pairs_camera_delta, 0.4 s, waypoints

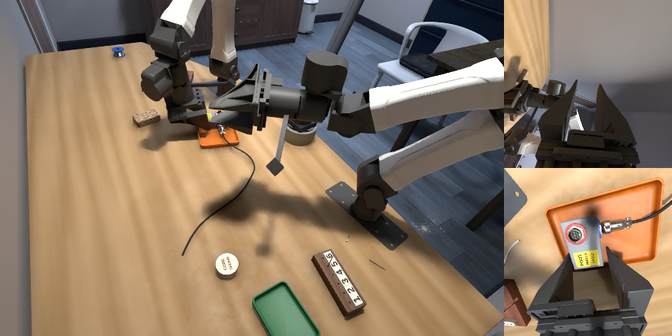R -134 -140 863, 8 66 75, 22 72 -66, 60. L -63 -97 524, -99 -12 2, 5 -49 -87, 36. Camera 542, 8 -70 -70

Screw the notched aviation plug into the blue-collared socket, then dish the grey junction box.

R: position x=+3 y=-21 z=-14 rotation rx=+1.3 ry=+0.6 rz=+0.0 | L: position x=+0 y=+0 z=+0 rotation rx=+0.0 ry=+0.1 rz=+0.0 grip=-1
